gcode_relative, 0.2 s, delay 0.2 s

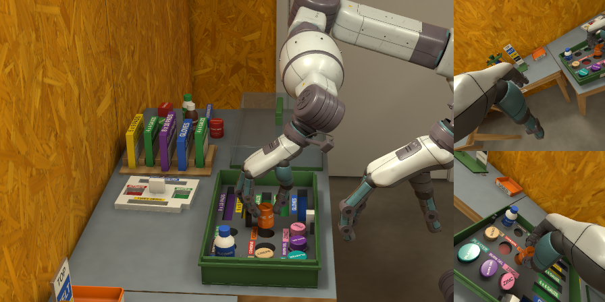R 716 128 98, 0 -2 -100, 100 3 0, 26, tips 22 33 153, 30 79 154, 5 81 154. L 544 500 273, 0 0 -100, -100 0 0, 119, tips 21 14 152, 30 -130 154, 6 -130 154. Base. Camera 847 1506 913, -3 -90 -44, -100 5 -2

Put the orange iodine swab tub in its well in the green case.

T1 G91 G1 X-0.5 Y0.1 Z-2.1 A0.0 B0.0 C0.0 S11.6
